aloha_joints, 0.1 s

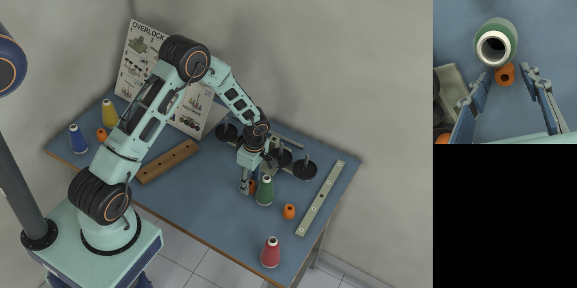R joints 4 51 -15 104 25 30 53, 491 -134 802, -1 1 -100, -100 -1 1, 55. Torso joints 396. Base. Camera -353 -582 2083, 54 37 -75, 56 -83 -1
[0.074, 0.884, -0.267, 1.812, 0.432, 0.516, 0.929, 0.40, 0.396, 0.000, 0.000, 0.000]

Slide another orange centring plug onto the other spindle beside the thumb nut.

[0.078, 0.901, -0.260, 1.807, 0.437, 0.503, 0.927, 0.22, 0.396, 0.000, 0.000, 0.000]
